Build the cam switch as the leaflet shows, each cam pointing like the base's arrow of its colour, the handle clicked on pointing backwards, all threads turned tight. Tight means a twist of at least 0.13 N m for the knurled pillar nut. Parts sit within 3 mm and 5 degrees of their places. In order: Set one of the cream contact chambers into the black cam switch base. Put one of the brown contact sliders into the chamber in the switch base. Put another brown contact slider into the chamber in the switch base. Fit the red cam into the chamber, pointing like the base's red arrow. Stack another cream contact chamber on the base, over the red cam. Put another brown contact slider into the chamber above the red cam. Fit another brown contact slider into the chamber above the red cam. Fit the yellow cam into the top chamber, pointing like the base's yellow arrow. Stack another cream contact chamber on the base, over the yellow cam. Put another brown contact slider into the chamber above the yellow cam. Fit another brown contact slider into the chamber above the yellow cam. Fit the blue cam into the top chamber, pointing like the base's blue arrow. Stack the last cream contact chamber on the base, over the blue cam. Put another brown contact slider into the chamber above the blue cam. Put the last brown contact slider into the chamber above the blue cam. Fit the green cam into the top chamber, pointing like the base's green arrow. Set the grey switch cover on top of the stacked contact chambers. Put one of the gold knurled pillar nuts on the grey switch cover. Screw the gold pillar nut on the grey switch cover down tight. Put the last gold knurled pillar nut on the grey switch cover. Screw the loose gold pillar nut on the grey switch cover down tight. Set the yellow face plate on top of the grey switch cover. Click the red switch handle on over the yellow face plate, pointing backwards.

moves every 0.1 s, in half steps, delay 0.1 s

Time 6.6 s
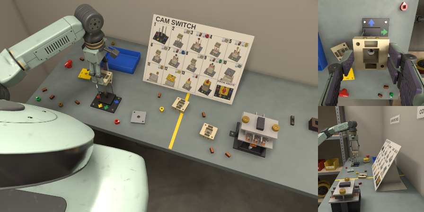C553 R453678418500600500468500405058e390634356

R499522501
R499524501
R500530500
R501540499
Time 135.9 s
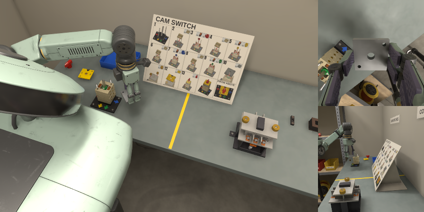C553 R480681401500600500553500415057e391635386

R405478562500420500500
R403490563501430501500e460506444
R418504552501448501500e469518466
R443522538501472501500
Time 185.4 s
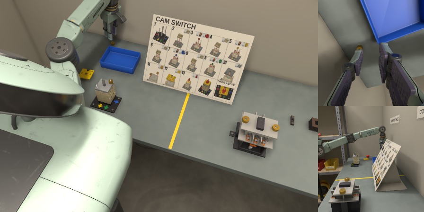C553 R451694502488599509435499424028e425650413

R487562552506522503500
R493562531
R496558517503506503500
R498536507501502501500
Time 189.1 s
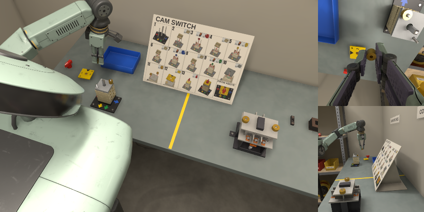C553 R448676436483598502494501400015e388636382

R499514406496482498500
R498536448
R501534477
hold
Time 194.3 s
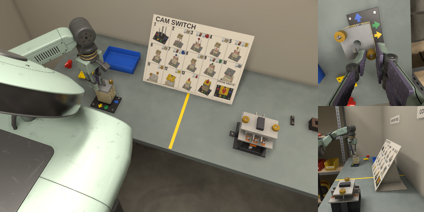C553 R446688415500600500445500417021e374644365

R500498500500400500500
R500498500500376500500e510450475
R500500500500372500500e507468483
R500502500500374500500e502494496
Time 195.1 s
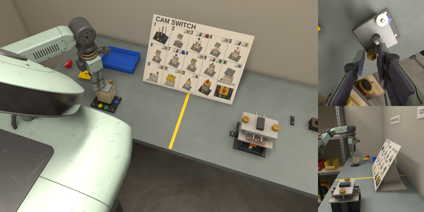C553 R446687416500600500568500427022e375635360

hold
R500498500500508500490
R500500500500520500500
R500500500500558500500
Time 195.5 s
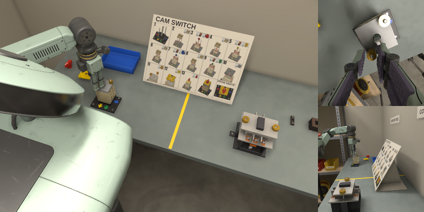C553 R446687415500600500569500428021e375636360

R500500500500598500500
R500500500500622500500e491556529
R500500500500626500500e495530515
R500500500500628500500e499504501
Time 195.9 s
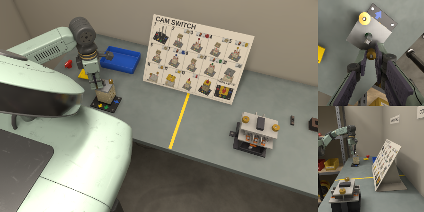C553 R446688415500600500518500402015e374644365

R500500500500618500510e500502500
R500500500500574500506
R499500501500514500500
R500500500500448500500
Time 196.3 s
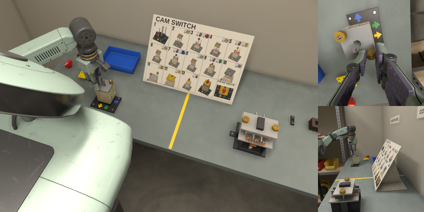C553 R446688415500600500445500416018e374646366

R500500500500400500500
R500500500500376500500
R500500500500374500500e507462481
R500500500500374500500e500492494
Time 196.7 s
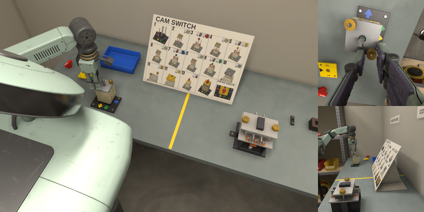C553 R446688415500600500499500400021e375638362

R500500500501382499490e500494494
R500500500500428500500
R499500499500486500500
R500500500500552500500
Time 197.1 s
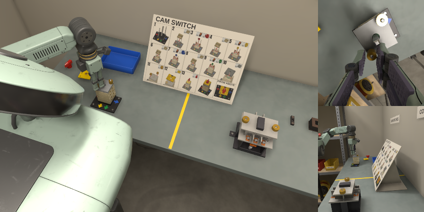C553 R446687415500600500567500426017e375635360

R500500500500600500500
R500500500500622500500
R500500500500628500500e495532515
R500500500500628500500e498510504
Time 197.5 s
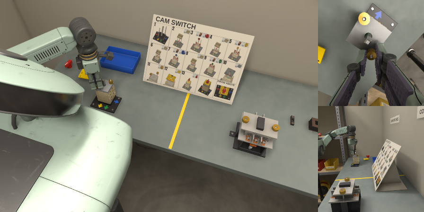C553 R446688415500600500517500401015e374644365

R500500500500616500510e500502500
R499500501500570500506
R499500501500512500500
R500500500500448500500
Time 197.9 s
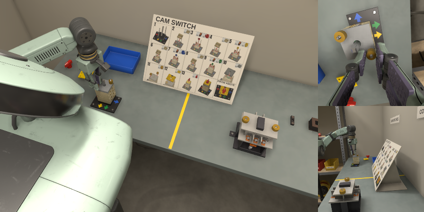C553 R446688415500600500445500416021e374645365

R501500499500400500500e507444472
R500500500500378500500
R500500500500372500500e507462481
R500500500500372500500e500496497
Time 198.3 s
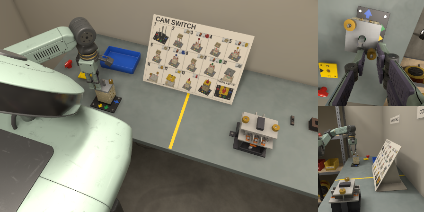C553 R446688415500600500498500400021e375636361

R500500500500384500490e500498497
R500500500500428500500
R500500500500486500500
R500500500500552500500
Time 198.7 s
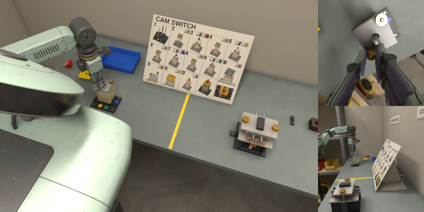C553 R446688415500600500567500426015e376634360

R500500500500600500500
R500500500500622500500
R500500500500626500500e493536517
R499500501500624500500e497508503
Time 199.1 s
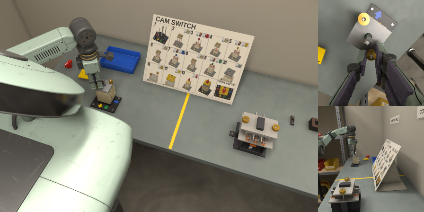C553 R446688415500600500516500401015e374643364

R499500501500616500510e499500499
R499500501500572500506
R499500501500514500500
R500498500500448500500
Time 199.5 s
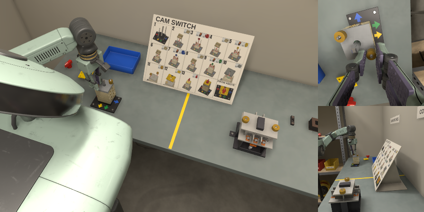C553 R446688415500600500445500417021e374645365

R500498500500402500500e509444471
R499500499500378500500e510446472
R499500499500372500500e507468483
R500500500500374500500e500496497
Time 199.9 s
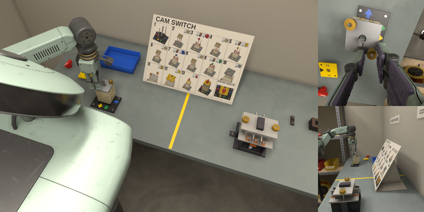C553 R446688415500600500499500400021e375637361

R500500500500380500500e500500500
R500500500500424500500
R500500500500468500500e500500500
hold
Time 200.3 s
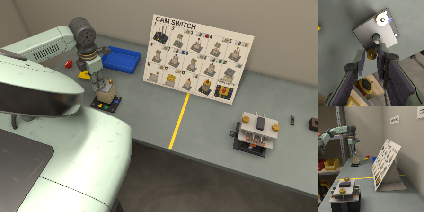C553 R446687415500600500568500427021e375635360

hold
R500500500500506500490
R501500499500520500500
R500500500500560500500
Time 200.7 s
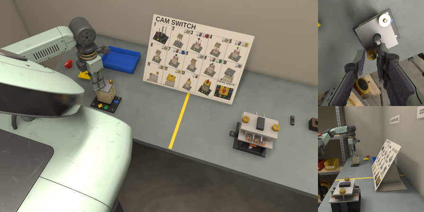C553 R446688415500600500569500428020e375636361

R500500500500600500500
R500500500500622500500e492548524
R500500500500624500500e497522511
R500500500500628500500e499500499
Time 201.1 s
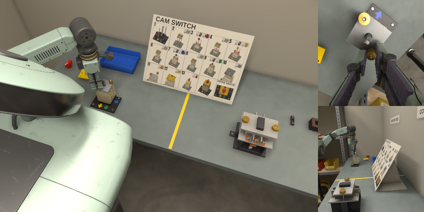C553 R446688415500600500518500402015e374644365

R499500501500616500510e498510504
R499500501500574500506
R499500501500514500500
R500500500500448500500
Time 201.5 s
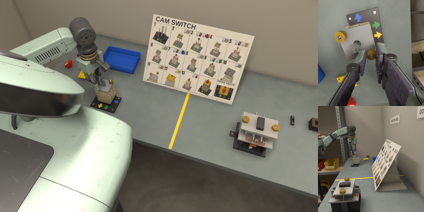C553 R446688415500600500445500416019e373646366

R500500500500400500500
R500500500500376500500e512432465
R500500500500374500500e507458478
R500498500500372500500e502484490
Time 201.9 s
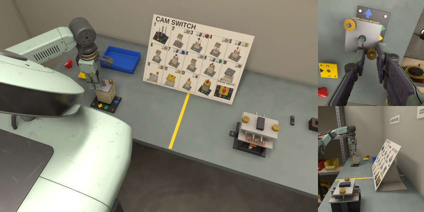C553 R446688416500600500497500400021e375638362

R500500500501384499490e500500497
R500500500500428500500
R501500499500486500500
R500500500500552500500
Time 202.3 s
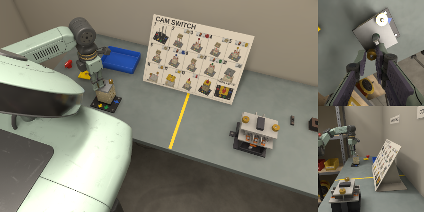C553 R446688415500600500567500426015e375636360

R500500500500600500500
R500500500500620500500
R500500500500626500500e493536517
R500500500500626500500e500500500
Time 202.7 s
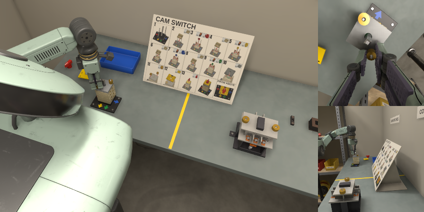C553 R446688415500600500516500401015e374644365

R499500501500618500510e499500499
R499500501500570500506
R499500501500512500500
R500500500500448500500
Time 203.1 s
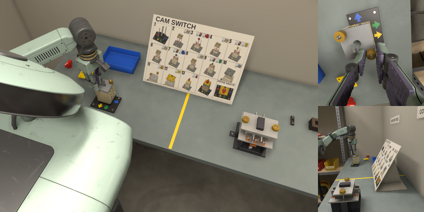C553 R446688415500600500445500416021e373646365

R501498499500402500500e508446474
R501500499500380500500
R500500500500374500500e508458479
R499500499500372500500e503486492
